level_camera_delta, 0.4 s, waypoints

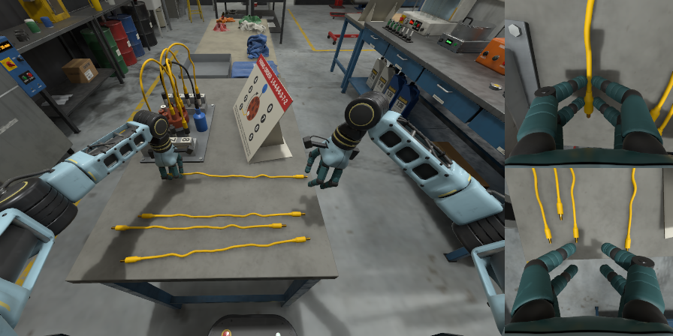R 182 436 346, -23 97 -1, 2 2 100, 34, tips 19 -25 131, 19 25 131, -19 25 131, -19 -25 131. L -280 548 449, 0 100 1, 11 1 -99, 4, tips 18 10 130, 19 -9 129, -19 -12 131, -19 13 131. Base. Head 0 49. Camera 590, 0 75 66, 100 0 0

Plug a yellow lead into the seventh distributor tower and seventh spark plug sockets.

R472506589502502480501t500500500i500500500m500500500r500500500 L498500466499482500496t500482491i500526484m500530482r500469482 B500500500
